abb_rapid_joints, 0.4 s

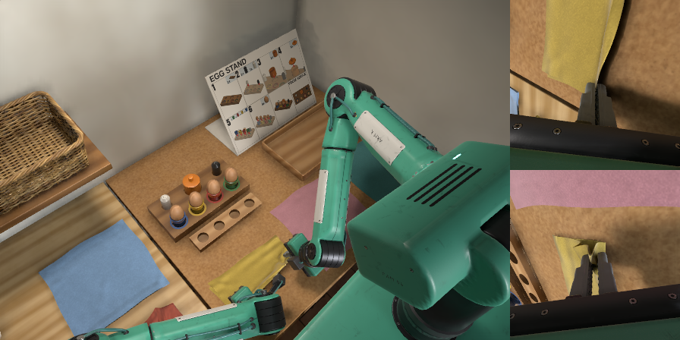R joints 85 24 -147 132 -164 75 48, 379 -162 22, 50 0 -87, -87 0 -50, 9. L joints 63 21 -118 124 20 -91 28, 373 44 20, 49 0 -87, -87 0 -49, 2. Torso joints 719. Base. Camera 90 266 1070, 44 -43 -79, -69 -72 1
T_ROB_R: MoveAbsJ [85.4,23.7,-146.6,131.7,-164.2,75.1,48.2], vmax, fine, tool0;
T_ROB_R: g_MoveTo 8.5;
T_ROB_L: MoveAbsJ [63.1,20.5,-117.8,124.0,20.4,-90.5,27.9], vmax, fine, tool0;
T_ROB_L: g_MoveTo 2.1;
Set_torso [719.1];
Set_base [0.0,0.0,0.0];

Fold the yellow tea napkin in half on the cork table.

T_ROB_R: MoveAbsJ [85.5,23.7,-146.4,131.8,-163.7,75.3,48.2], vmax, fine, tool0;
T_ROB_R: g_MoveTo 18.5;
T_ROB_L: MoveAbsJ [63.3,20.6,-117.7,124.3,20.7,-90.6,27.8], vmax, fine, tool0;
T_ROB_L: g_MoveTo 18.1;
Set_base [0.2,0.0,0.0];
